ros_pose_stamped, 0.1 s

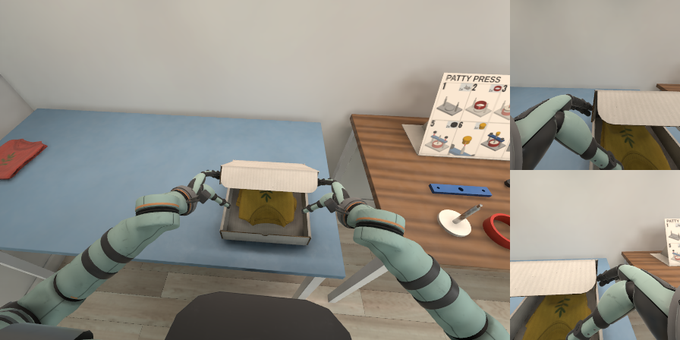R 402 -112 222, 27 65 -71, 92 -38 0, 81, tips 13 -11 103, 17 90 104, 3 89 105. L 401 122 222, 28 -65 -71, -92 -39 -1, 81, tips 12 10 103, 17 -92 103, 3 -90 105. Base. Head 5 50. Camera 76 7 715, 63 6 -78, 9 -100 0
right_pose: {position: {x: 0.4021, y: -0.1124, z: 0.2223}, orientation: {x: -0.769, y: -0.514, z: -0.318, w: 0.210}}
right_gripper: {position: 0.0806}
right_thumb: {thumb_x: 0.0126, thumb_y: -0.0108, thumb_z: 0.1032}
right_index: {index_x: 0.0166, index_y: 0.0900, index_z: 0.1038}
right_middle: {middle_x: 0.0030, middle_y: 0.0893, middle_z: 0.1053}
left_pose: {position: {x: 0.4011, y: 0.1217, z: 0.2224}, orientation: {x: 0.769, y: -0.513, z: 0.320, w: 0.209}}
left_gripper: {position: 0.0806}
left_thumb: {thumb_x: 0.0123, thumb_y: 0.0104, thumb_z: 0.1032}
left_index: {index_x: 0.0168, index_y: -0.0916, index_z: 0.1030}
left_middle: {middle_x: 0.0031, middle_y: -0.0896, middle_z: 0.1052}
base: {forward: 0.0000, left: 0.0000, turn_left: 0.000}
head: {pan: 0.087, tilt: 0.872}

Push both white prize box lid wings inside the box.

right_pose: {position: {x: 0.3891, y: -0.1084, z: 0.2079}, orientation: {x: -0.767, y: -0.518, z: -0.316, w: 0.212}}
right_gripper: {position: 0.0804}
right_thumb: {thumb_x: 0.0123, thumb_y: -0.0101, thumb_z: 0.1034}
right_index: {index_x: 0.0196, index_y: 0.0851, index_z: 0.1051}
right_middle: {middle_x: 0.0030, middle_y: 0.0885, middle_z: 0.1053}
left_pose: {position: {x: 0.3889, y: 0.1176, z: 0.2080}, orientation: {x: 0.766, y: -0.517, z: 0.318, w: 0.212}}
left_thumb: {thumb_x: 0.0124, thumb_y: 0.0095, thumb_z: 0.1035}
left_index: {index_x: 0.0196, index_y: -0.0831, index_z: 0.1050}
left_middle: {middle_x: 0.0032, middle_y: -0.0890, middle_z: 0.1052}
head: {pan: 0.090, tilt: 0.872}
